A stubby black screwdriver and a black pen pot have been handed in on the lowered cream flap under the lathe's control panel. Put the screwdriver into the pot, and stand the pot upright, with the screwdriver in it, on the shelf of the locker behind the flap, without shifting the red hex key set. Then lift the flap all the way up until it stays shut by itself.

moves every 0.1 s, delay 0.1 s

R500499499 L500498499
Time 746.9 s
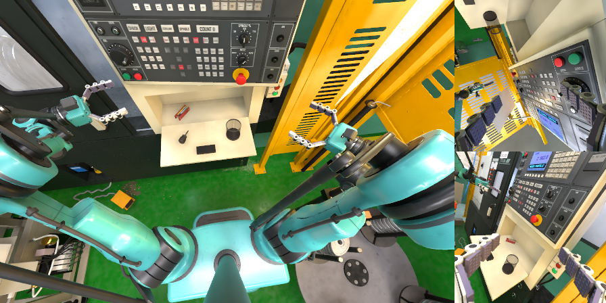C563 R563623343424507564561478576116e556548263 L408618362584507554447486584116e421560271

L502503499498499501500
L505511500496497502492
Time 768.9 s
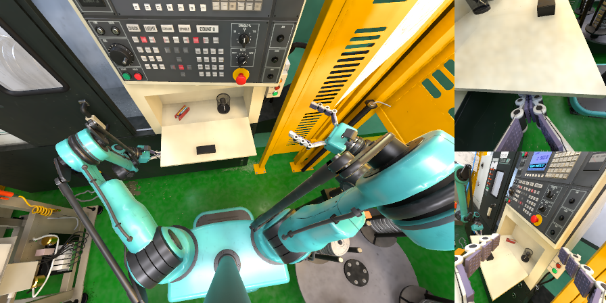C563 R563623343424507564561478576116e556548262 L413737363568568528539500408000e401614307

L501499499
hold
L501496499
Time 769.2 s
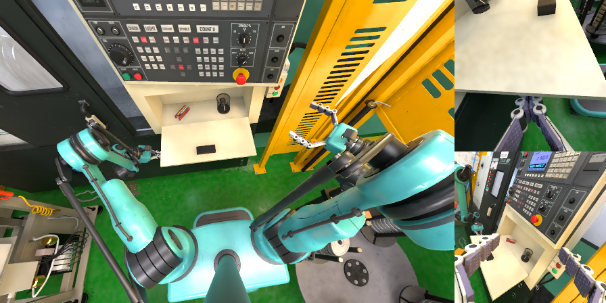C563 R563623343424507564561478576116e556548262 L413737363568568528539500408000e401614307

L501485498500498499500
L501472497501496497500
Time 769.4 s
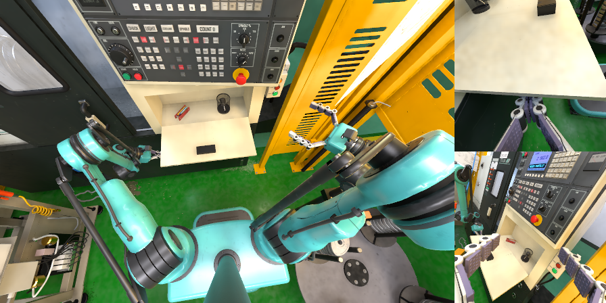C563 R563623343424507564561478576116e556548262 L414737363568568528539500408000e401614307

L501456496503493494500
L501446497505490491500
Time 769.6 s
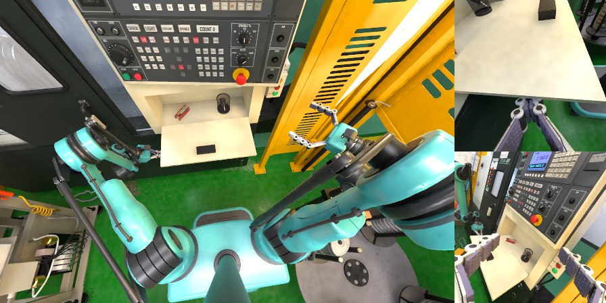C564 R563623343424507564561478576116e556548262 L414733362568567530540500408000e401611306

L500437500507488488500
L499434504508486487500
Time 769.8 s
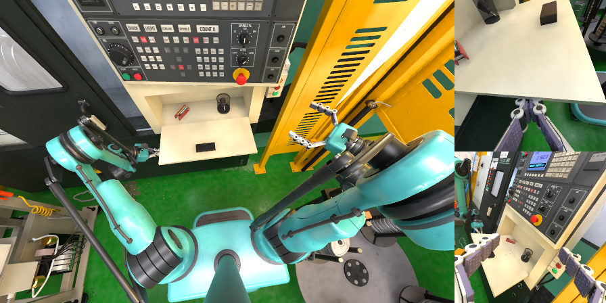C564 R563623343424507564561478576116e556548261 L414726362569564534545500411000e402606303

L498436513509485487500
R502499499 L499438522510485487500
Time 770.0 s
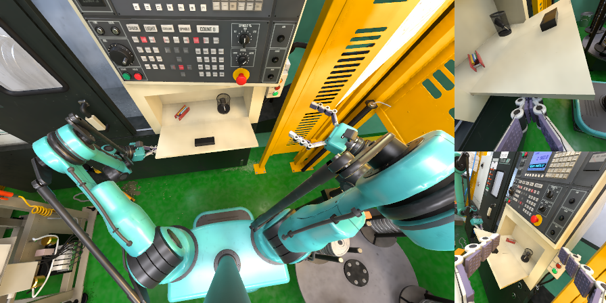C564 R563623343424507564561478576116e556548262 L414716363570557542552500415000e401600300

L499442530510485488500
L497446537511485488500
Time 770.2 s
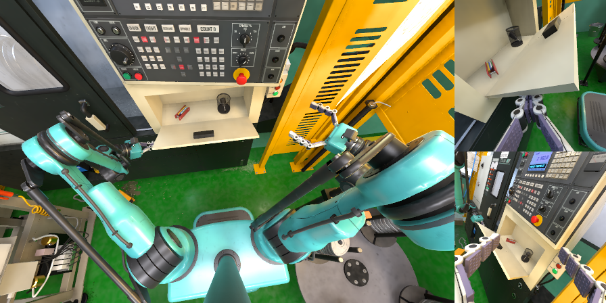C563 R563622343424507564561478576116e557548262 L413708365570551549558499418000e402595298

L496453543512485488500
L495460546512485489500
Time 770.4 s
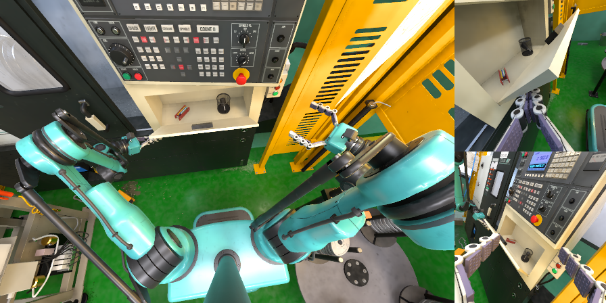C564 R563623343424507564561478576116e556548262 L413699370569544558564500423000e403592297

L495470546511486490500
L495478543510488492500
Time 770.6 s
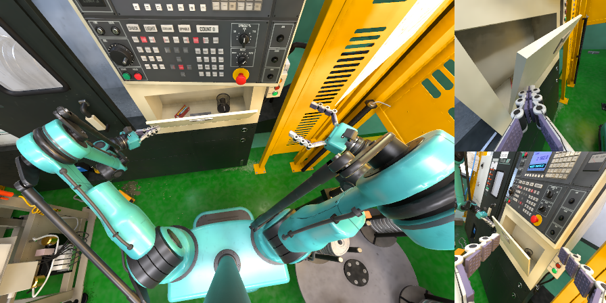C563 R563623343424507564561478576116e556548262 L412690380565533568572500431000e404591298

L495485537507492494500
L496490531504495497500
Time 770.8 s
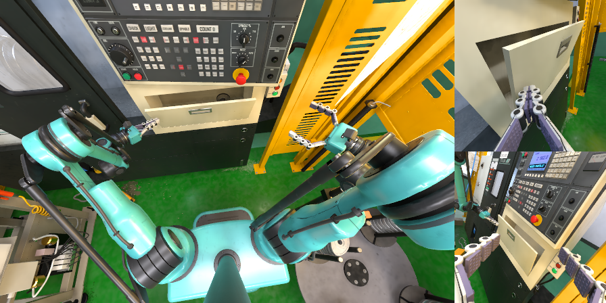C563 R563623343424507564561478576116e556548262 L411686388561525575577500436000e406592300

L496493525502498499500
L497495520
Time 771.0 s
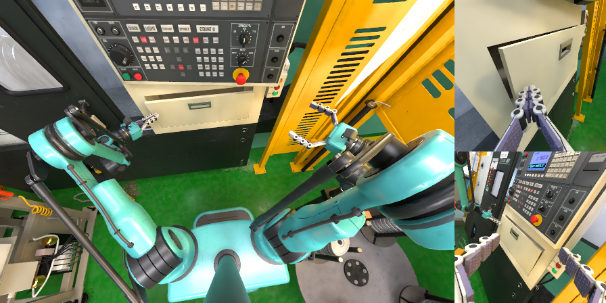C563 R563623343424507564561478576116e556548262 L410684394560522577579499439000e406594302

L498496513
L500498506
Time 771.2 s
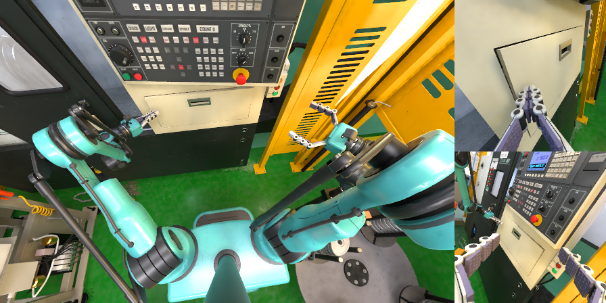C563 R563623343424507564561478576116e556548262 L409684398559521578580500439000e407594303

hold
hold
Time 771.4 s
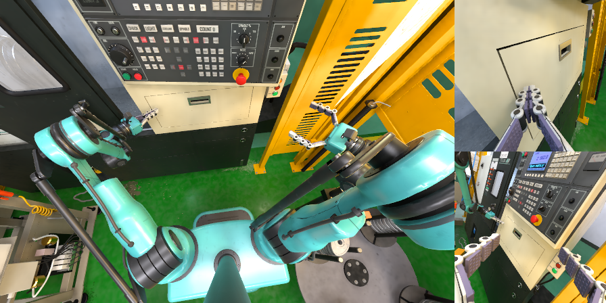C563 R563623343424507564561478576116e556548262 L409683399559521578579500439000e407595303

hold
L498496487
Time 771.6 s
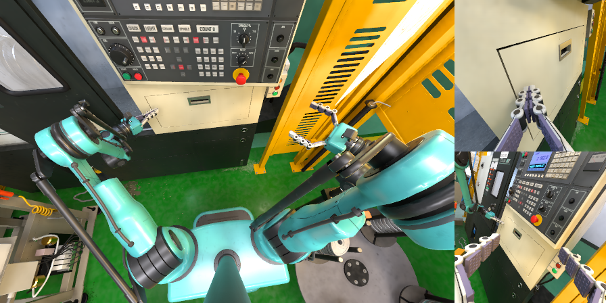C563 R563623343424507564561478576116e556548263 L409683399559521578580500439000e407595303

L495494473500500500540
L492490455500500500540
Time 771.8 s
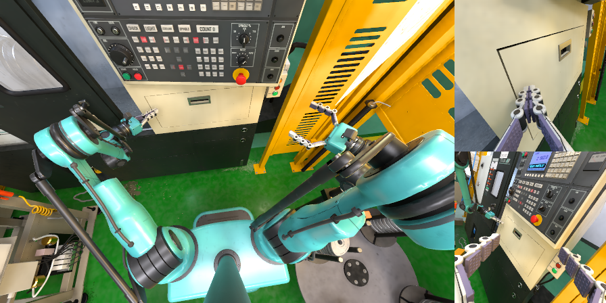C564 R563623343424507564561478576116e556548262 L409683397559521578580500440000e407595303

L491487445500500500540
L491485444500500500540
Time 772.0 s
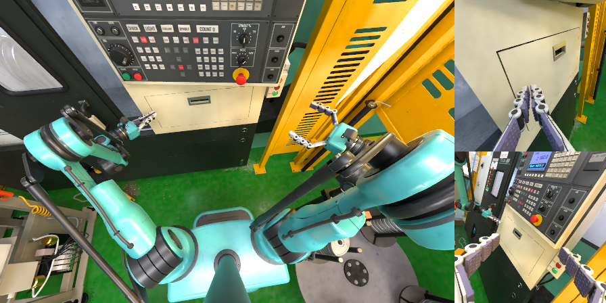C564 R563623343424507564561478576116e556548262 L407682390559521578580500440014e406592300

L492487450500500500540
L494489461500501500540
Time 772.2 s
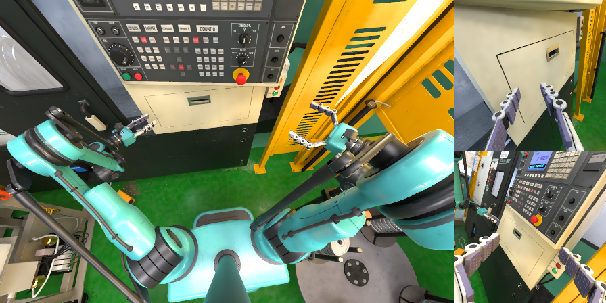C563 R563623343424507564561478576116e556548263 L405679380558521578580500440048e404588295

L496492472500501500540
L498495484500501500520
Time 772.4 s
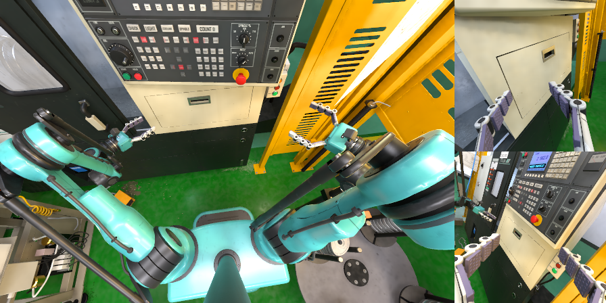C563 R563623343424507564561478576116e556548263 L404678375558521578580500440080e403586292

hold
hold
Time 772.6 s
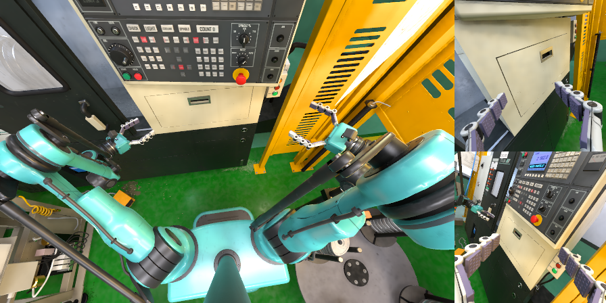C563 R563623343424507564561478576116e556548263 L404677371559521578580500440100e402585290

L501498499
hold
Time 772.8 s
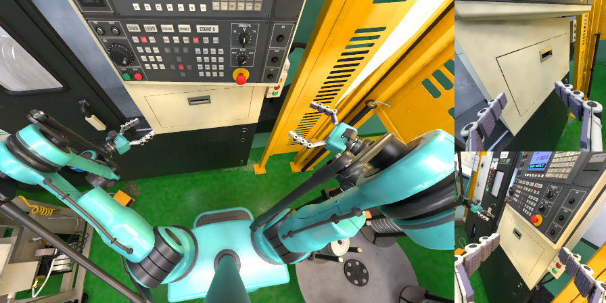C563 R563623343424507564561478576116e556548262 L404677371559521578580500440100e402585290

hold
hold
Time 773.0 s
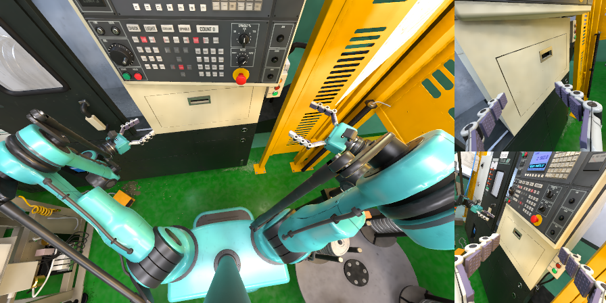C563 R563623343424507564561478576116e556548262 L404677371559521578580500440100e402585290

hold
hold
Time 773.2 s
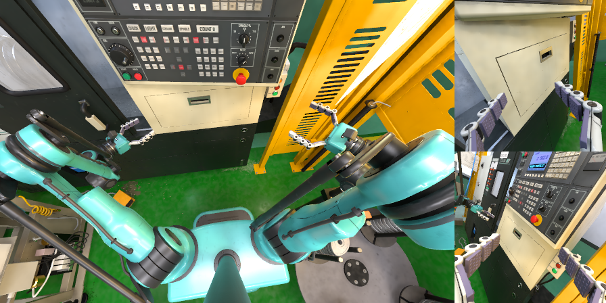C563 R563623343424507564561478576116e556548262 L404677371559521578580500440100e402585290

hold
hold
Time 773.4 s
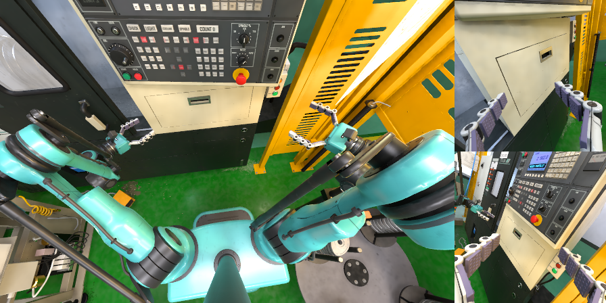C563 R563623343424507564561478576116e556548262 L404677371559521578580500440100e402585290

done
